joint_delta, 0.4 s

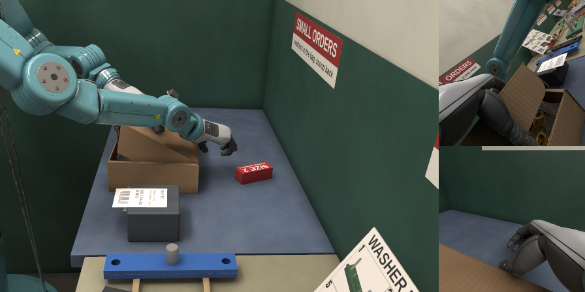R joints 47 6 -47 42 37 -22 47, 642 -50 61, 15 58 -80, 98 -19 4, 31, tips 15 23 125, 21 69 125, 4 69 125. L joints 25 14 -54 100 9 -42 19, 447 -62 122, 28 -26 -92, -67 64 -38, 96, tips 17 17 121, 21 -108 123, 4 -108 124. Torso joints 378. Base. Camera 372 -1062 561, 24 87 -42, 97 -24 7

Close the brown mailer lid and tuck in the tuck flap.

R498500501502494500504502t500499499i500499500m500499500 L494507500510500490501487t499482504i499511502m500504500 B500500500
